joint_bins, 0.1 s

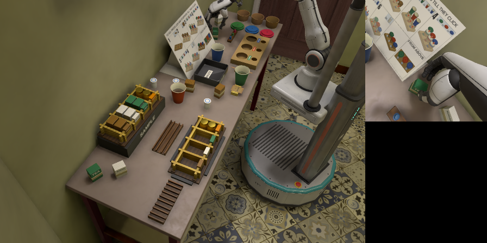R joints 3 31 83 25 54 -87, 743 84 87, 0 0 -100, 68 73 0, 46, tips 21 33 176, 34 100 178, 8 100 178, -14 57 94, -30 56 85. Torso joints 461. Base. Camera -486 1440 1188, 50 -44 -75, -65 -76 1

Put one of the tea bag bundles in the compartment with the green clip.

128 129 129 130 126 127 85 128 128 128 128 128 128 128 128 128 128 128 128 128 128 128 128 128 128 128
